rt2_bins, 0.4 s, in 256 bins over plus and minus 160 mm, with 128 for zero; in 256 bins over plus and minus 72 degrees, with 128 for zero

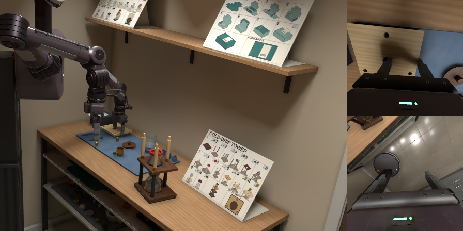R 269 -395 416, 0 0 -100, 0 -100 0, 110. L 462 531 34, 1 0 -100, 50 -87 0, 67. Base. Camera 191 -1807 997, 24 91 -33, 97 -22 10

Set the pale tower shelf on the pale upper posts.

0 128 128 128 128 128 128 0 128 127 128 128 128 128 124 128 128 128
